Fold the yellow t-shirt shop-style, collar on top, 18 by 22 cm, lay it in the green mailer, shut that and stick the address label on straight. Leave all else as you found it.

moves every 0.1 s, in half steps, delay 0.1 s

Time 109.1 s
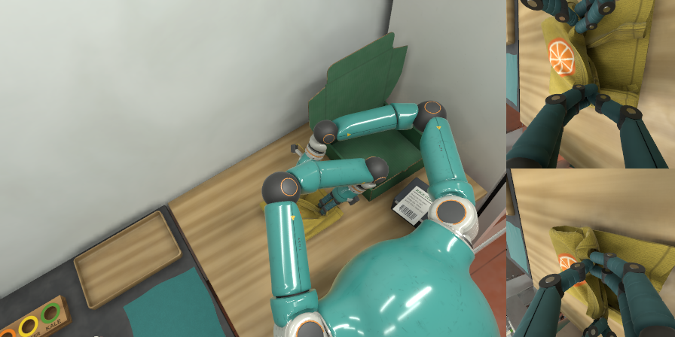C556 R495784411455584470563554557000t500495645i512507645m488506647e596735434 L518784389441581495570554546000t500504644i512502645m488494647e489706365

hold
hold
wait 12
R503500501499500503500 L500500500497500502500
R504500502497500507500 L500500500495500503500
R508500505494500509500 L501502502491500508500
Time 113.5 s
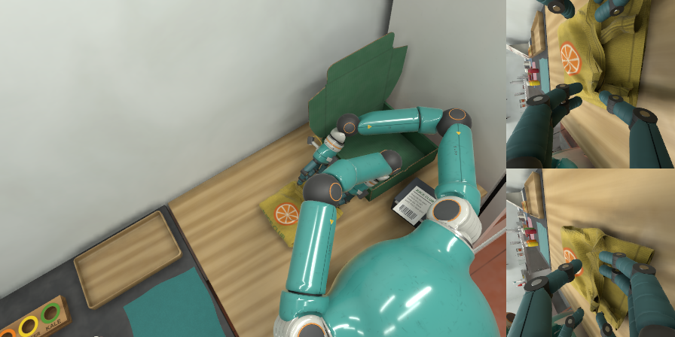C556 R505784419439568460550573548024t500479645i512520647m488520647e615741431 L523784392426564479557576532024t500521645i512480647m488480647e513711364

R521488515510502482500 L521486515514498484500
R520484514511502479500 L521482515515498482500
R520478514513502478500 L519478512516496481500
R518472510514502477500 L518472510519496477500
R514468508515502475500 L512466509520496476500
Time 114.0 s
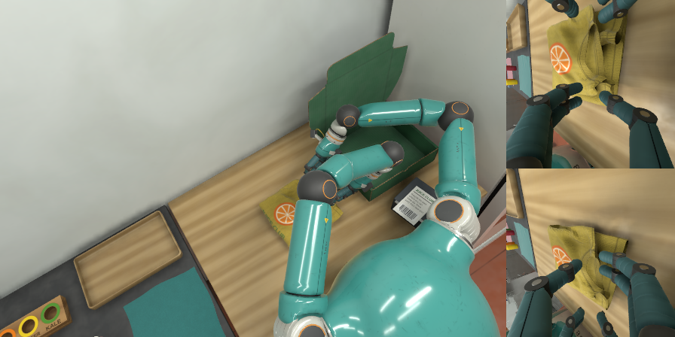C556 R511779422452582469563557554024t500479645i512520647m488520647e613733431 L528779396439579488568559543024t500521645i512480647m488480647e508703363

R508464505516502472500 L509462506521494473500
R502462503517502474500 L504460502521494473500
R500460500517502474500 L500458500519494474500e428468485
R496460498517502474500 L496460498519494474500e416482488
R493462497517504474500 L493462497520494471500e416488488
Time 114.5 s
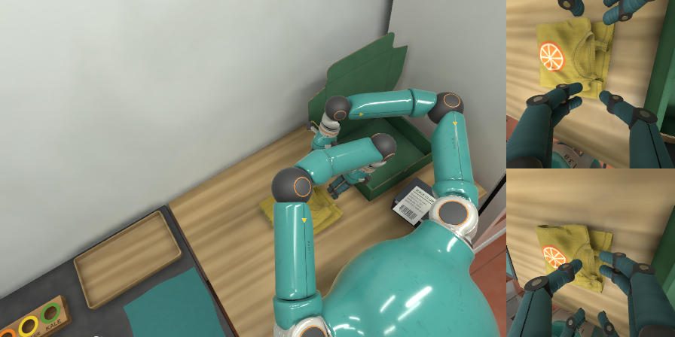C556 R512768423474595483575531558024t500479645i512520647m488520647e601723432 L530768397461592502577531556024t500521645i512480647m488480647e491693359

R492468495515504475500 L490468495518494472500e423486481
R491474494514502477500 L490474495516494476500
R492480495512502481500 L492480495513496483500
R495486496509502488500 L495486496509496488500
R499494498505500492500 L496494498505498492500
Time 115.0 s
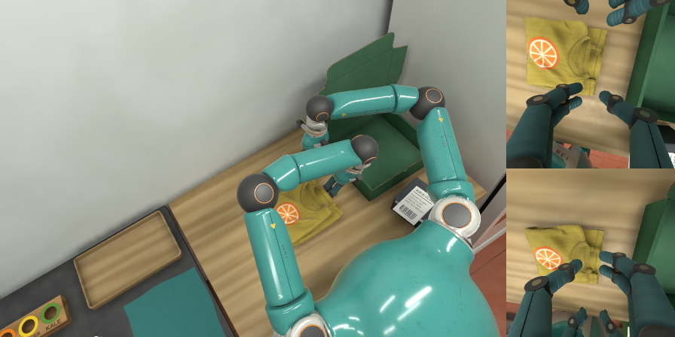C556 R511762422492600495581510558024t500479645i512520647m488520647e589716431 L528762396479597514578508562024t500521645i512480647m488480647e475690353

hold
L501500502
R500500500
R497500499t500496500i500504500m500504500 L499500498t500504500i500495500m500496500
R490500495500502500500t500492500i500508500m500508500 L491500494499498498500t500508500i500492500m500492500
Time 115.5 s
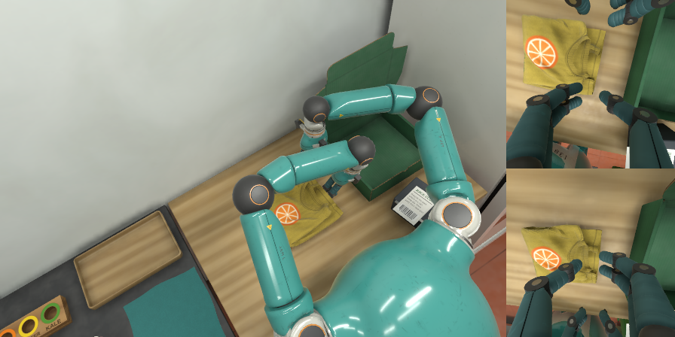C556 R511762422493600496580508559025t500478645i512521647m488521647e588716431 L528762396480597514578506562026t500522645i512479647m488479647e474690353

R479500489500506500500 L481500488498494497500
R461502482501510497500 L463502478499490494500
R445506475501512497500e437490489 L448506468498486492500
R432510469502516496500 L437510461497482490500
R427514465502518496500 L431516455495480489500
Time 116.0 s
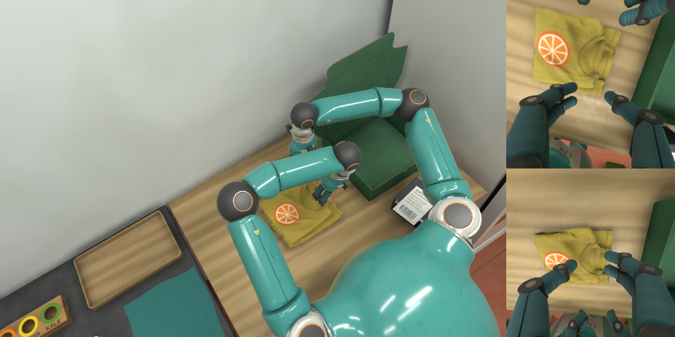C556 R499763417495600497586506551039t500471645i512528647m488528647e575714429 L517763389485598511571503570040t500529645i512473647m488472647e462689348

R427520465502520496500 L431520455497478488500
R430522465502520496500 L434522456497478488500
R434524465502520496500 L437526458497478488500e434512449
R440528466502520496500 L439530462495480489500
R444534469501518497500 L444534466495482491500
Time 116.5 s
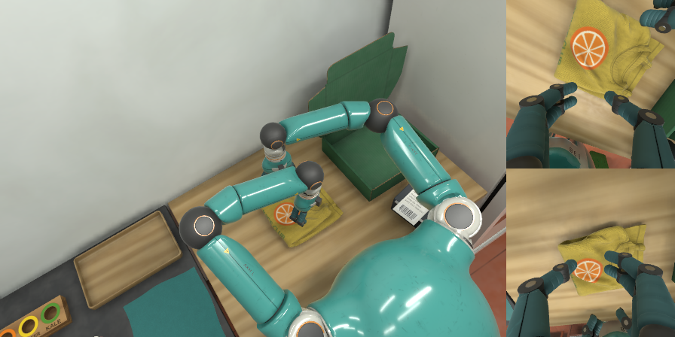C556 R481769408499600500594501534039t500471645i512528647m488528647e554716421 L500769378495600506556498583040t500529645i512473647m488472647e442693334

R447540471500516500500 L448540468493484492500
R458546477500512500500 L455546471492488495500
R467548480500510500500 L463546478492490495500
R477538486500508500500 L475536485495492496500
R486524492 L485522490
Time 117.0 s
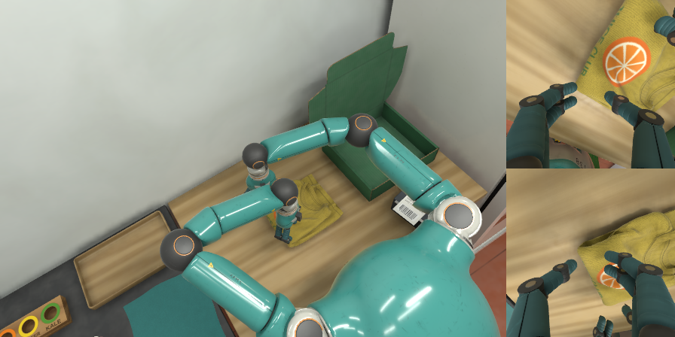C556 R470780402500600500597500523039t500471645i512528647m488528647e543722416 L489780371500600500546500589040t500529645i512473647m488472647e431701327

R493510497 L495510496
R499502498 L499504498498500501500
hold
hold
R501504502 L498504501
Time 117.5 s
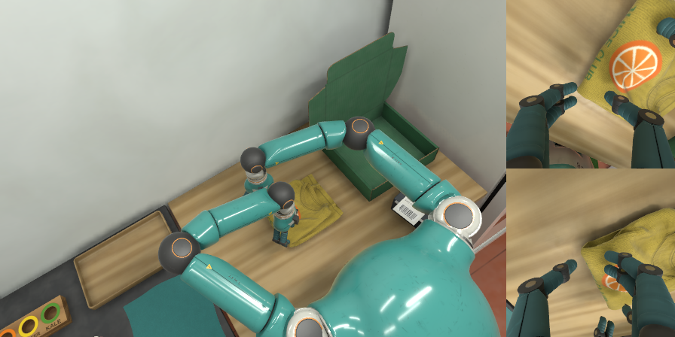C556 R469782401500600500597500523039t500471645i512528647m488528647e542723415 L488782370500600499546501589040t500529645i512473647m488472647e431702327

R501512502 L498510501
R502522503500502500500 L497520502502502499500
R501530502 L497530502e498508504
R501536502 L496534500500502500500
R500534500 L498532501
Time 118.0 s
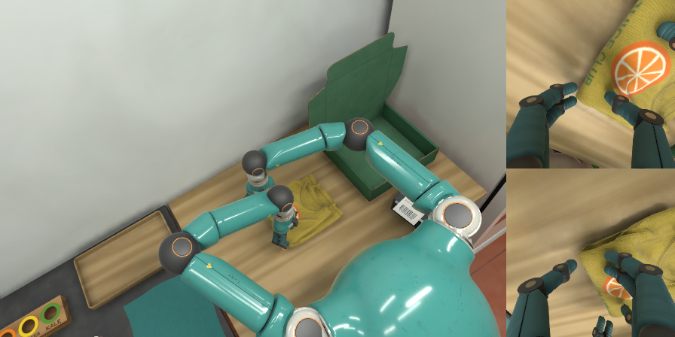C556 R469788402500600500598500522039t500471645i512528647m488528647e543726416 L487788371500600500547500588040t500529645i512473647m488472647e431704328

R502526499 L500524500
R500516500 L500514500
R500508500
L500502500
hold
hold
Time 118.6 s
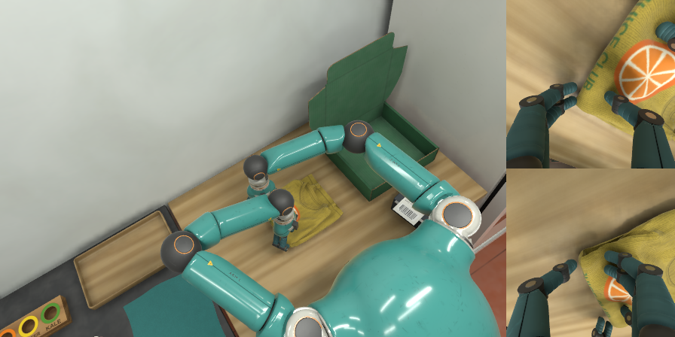C556 R470792402500600500598500522039t500471645i512528647m488527646e542728416 L487791371500600500547500588040t500529645i512473647m488472647e430706329

hold
Rm500501501 L500502500
R500506500 L500506500
R500508500 L500510500
L500510500
L500508500
Rm500502500 L500506500
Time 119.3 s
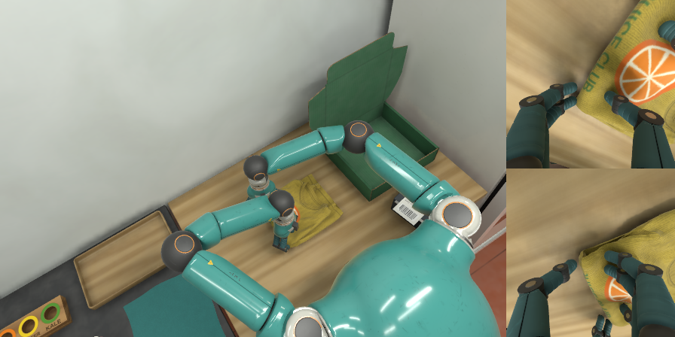C556 R470792402500600500598500522039t500471645i512528647m488527647e542728416 L487793371500600500547500588040t500529645i512473647m488472647e430707330

hold
Lt500501501
hold
R500506500
hold
Rm500502501 Lt500502501
hold
hold
Rm500502502
L498506501
Lt500503501
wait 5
Lt500503500
hold
Rm500502500
L500504500t500503501
hold
Rm500503501
Lt500503501
hold
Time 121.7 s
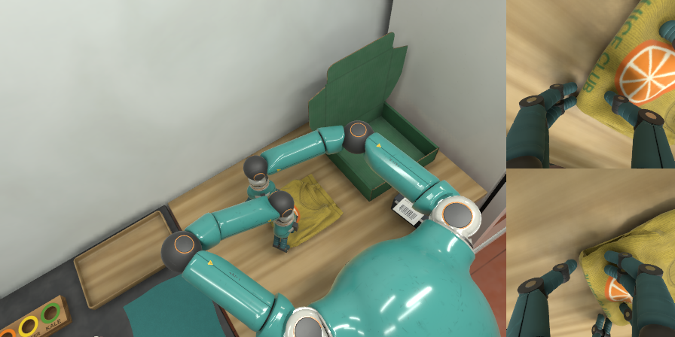C556 R470792402500600500598500522039t500471645i512528646m488528646e542728416 L487793371501600500547499588040t500529645i512473647m488472647e430707330

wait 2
Rt500505500i500495500m500496501 Lt500497501i500506500m500505500
Rm500496500 Lt500496500
R501504502t500505500i500495500m500495500 L501504502t500495500i500506500m500505500
R501504502t500505500i500495500m500495500 Lt500495500i500506500m500505500
R503506501t500505500i500495500 L500506500t500495500i500506500m500505500
Rt500505500i500495500m500496500 L498506501t500495500i500506500m500505500
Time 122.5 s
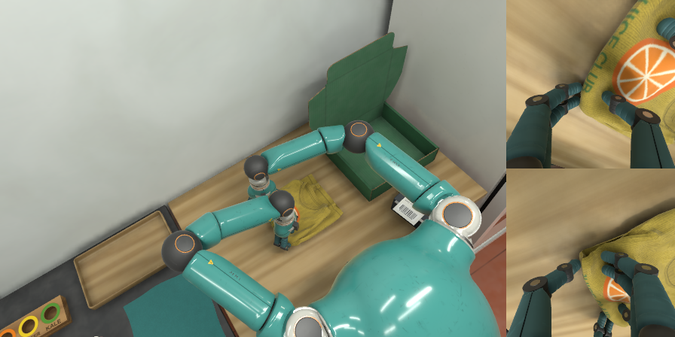C556 R470792402500600500598500522026t500479645i512521647m488523646e543728416 L488793371501600501547499588027t500524646i512481647m488479647e430707330

R500504500t500505500i500495500m500496500 L499504503t500495500i500506500m500505500
R500504500t500505500i500495500m500496500 Lt500495500i500506500m500505500
R501504502t500505500i500495500m500496500 L500506500t500495500i500506500m500505500
R503506501t500505500i500495500m500496501 L500506500t500494500i500506500m500505500
Rt500505500i500494500m500496501 L500506500t500499500i500507500m500505500
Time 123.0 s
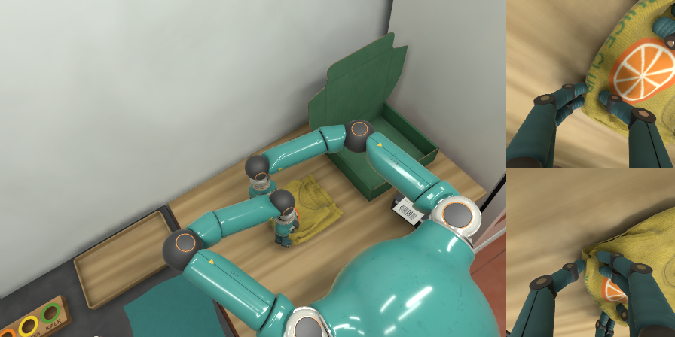C556 R471792402500600500597500522014t500486646i512516647m488519646e543728417 L488793372501600501547499588016t500520646i512489647m488485647e431707331

R501504502t500505500i500494500m500496501 Li500507499m500506500
R501506502t500506500i500493500m500495500 L500506500i500508499m500506500
R501506502t500506500i500493499m500494500 Li500508499m500506500
R501506502t500507499i500492499m500494500 Lm500507499
Rt500502499i500491499m500494500 L500504500m500507499
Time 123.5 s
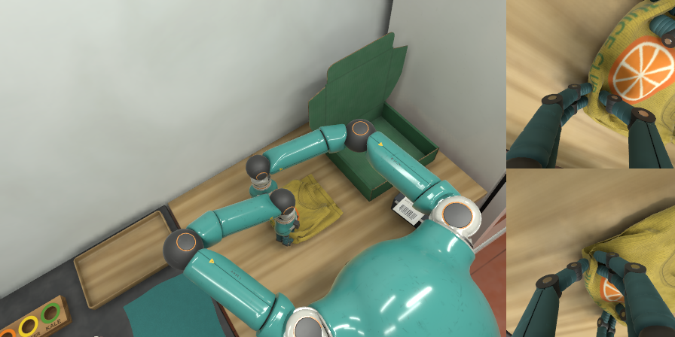C556 R471792402500600500597500522006t500490647i512512648m488514647e544728417 L488793372500600501547499588009t500520646i512496648m488492648e431707331

R501504502t500504498i500495498m500498499 Lm500507499
Rt500517493i500487494m500489496 Lt500499500m500502499
R500506500t500527485i500479489m500482491 Lt500487495i500512494m500510495
Rt500532480i500474486m500476489 Lt500476489i500520489m500518490
Rm500477489 Lt500470485i500524485m500522487
